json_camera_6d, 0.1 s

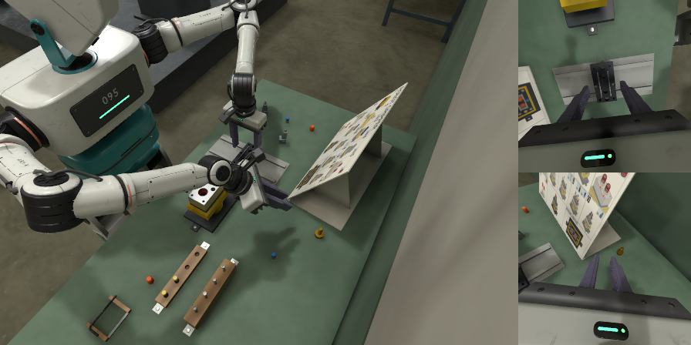R 70 78 888, 65 32 69, 25 76 -60, 27. L -44 -83 1089, 0 61 80, -86 -41 31, 74. Base. Camera 882, 1 -60 -80
{"right": {"position": [0.070, 0.078, 0.888], "rotation": [0.714, -0.560, -0.420, 0.249, 0.764, -0.595], "gripper": 0.027}, "left": {"position": [-0.044, -0.083, 1.089], "rotation": [-0.512, 0.683, -0.521, -0.859, -0.409, 0.309], "gripper": 0.074}, "base": [0.000, 0.000, 0.000]}

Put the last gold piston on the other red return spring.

{"right": {"position": [0.121, 0.104, 0.891], "rotation": [0.704, -0.501, -0.504, 0.120, 0.783, -0.610], "gripper": 0.027}, "left": {"position": [-0.044, -0.083, 1.090], "rotation": [-0.512, 0.682, -0.521, -0.859, -0.410, 0.307], "gripper": 0.074}, "base": [0.000, 0.000, 0.000]}
